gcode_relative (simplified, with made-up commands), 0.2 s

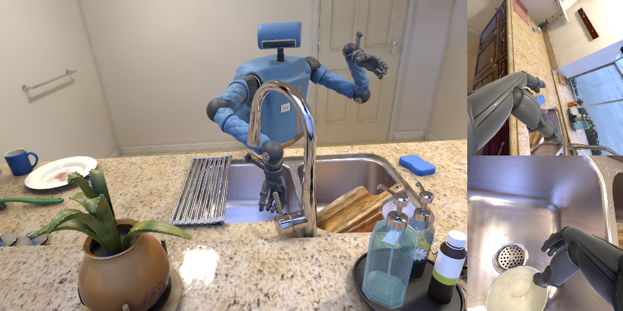R 495 -578 124, 8 -55 -83, -15 82 -55, 50, tips 17 13 124, 27 80 125, 6 80 125, -16 80 121. L 509 86 511, 41 -91 -3, -84 -39 38, 96, tips 17 13 122, 29 -106 124, 6 -107 125, -18 -107 121. Camera 1124 -1235 792, -69 58 -44, 67 74 -8

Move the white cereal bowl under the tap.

T1 G91 G1 X17.9 Y-14.2 Z-16.8 A1.7 B-4.1 C-0.4 S43.2
T1 M100 (thumb) 0.0 4.5 -0.1
T1 M100 (index) -0.4 -2.9 0.0
T1 M100 (middle) 0.0 -2.1 0.0
